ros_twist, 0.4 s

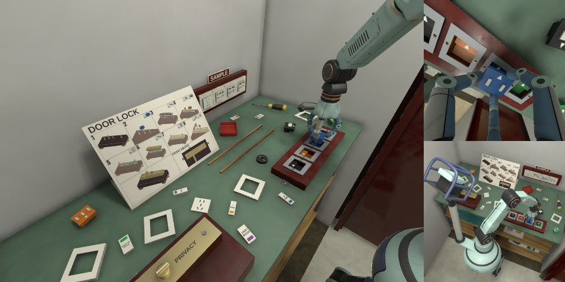R 395 -248 81, -1 0 -100, 20 -98 0, 50, tips 0 -31 145, 30 16 146, -30 16 146. Base. Camera 160 465 547, 64 -48 -60, -63 -77 -6

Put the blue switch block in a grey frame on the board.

twist: {linear: {x: -0.006, y: -0.004, z: -0.021}, angular: {x: -0.02, y: 0.01, z: -0.19}}
gripper: {position: 0.035}
thumb: {thumb_x: 0.000, thumb_y: 0.000, thumb_z: 0.000}
index: {index_x: 0.000, index_y: 0.000, index_z: 0.000}
middle: {middle_x: 0.000, middle_y: 0.000, middle_z: 0.000}
cmd_vel: {linear: {x: 0.000, y: 0.000}, angular: {z: 0.000}}
